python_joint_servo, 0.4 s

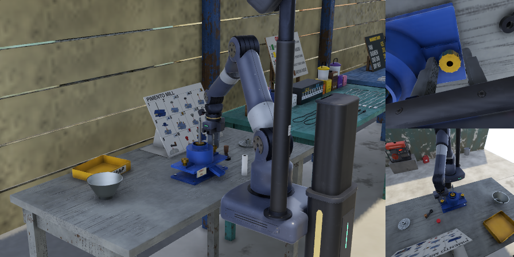R joints 27 42 86 0 52 -32, 478 -211 95, 0 0 -100, 9 -100 0, 37. Torso joints 520. Base. Camera -799 1441 817, 62 -73 -29, -77 -64 -1
arm.servo_j([0.466, 0.727, 1.499, -0.002, 0.913, -0.557])
arm.gripper.move(0.037)
torso.move(0.520)
base.move(0.000, 0.000, 0.000)

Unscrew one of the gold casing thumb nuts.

arm.servo_j([0.464, 0.728, 1.497, -0.004, 0.918, 0.300])
arm.gripper.move(0.000)
